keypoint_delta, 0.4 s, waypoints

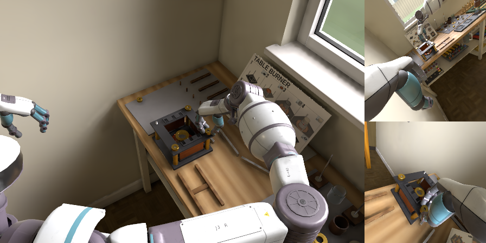R 102 965 815, 1 100 -1, -86 2 51, 16, tips 21 40 152, 34 79 155, 8 75 153. L -521 844 712, 1 100 1, -93 1 -36, 58, tips 21 -19 153, 30 -97 154, 6 -97 155. Base. Camera 1100, 0 75 66, 100 0 0

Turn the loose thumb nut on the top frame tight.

R500499497475501503520500504t503512497i498491498m500495498 L500501500504499502495499499t500500500i501500500m500500499 B500500500
